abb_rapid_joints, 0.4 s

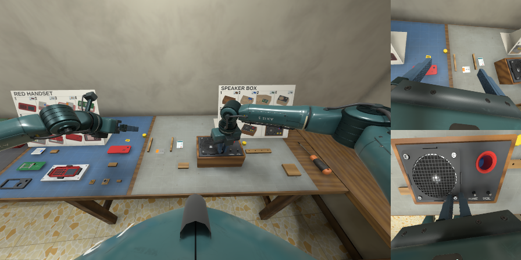R joints 84 30 -100 90 -95 77 48, 482 -121 104, -1 1 -100, 23 -97 -1, 15. L joints 84 77 -93 120 -122 46 42, 509 297 218, 68 -19 -71, -25 -97 3, 110. Torso joints 439. Base. Head 0 43. Camera 112 0 570, 73 0 -68, 0 -100 0
T_ROB_R: MoveAbsJ [83.9,30.4,-99.7,90.3,-94.5,77.2,47.7], vmax, fine, tool0;
T_ROB_R: g_MoveTo 15.0;
T_ROB_L: MoveAbsJ [84.0,77.0,-92.6,120.1,-122.4,45.7,42.2], vmax, fine, tool0;
T_ROB_L: g_MoveTo 110.0;
Set_torso [439.1];
Set_base [0.0,0.0,0.0];
Set_head [0.1,43.0];

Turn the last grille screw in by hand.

T_ROB_R: MoveAbsJ [84.3,30.5,-100.3,90.9,-94.7,76.6,-3.9], vmax, fine, tool0;
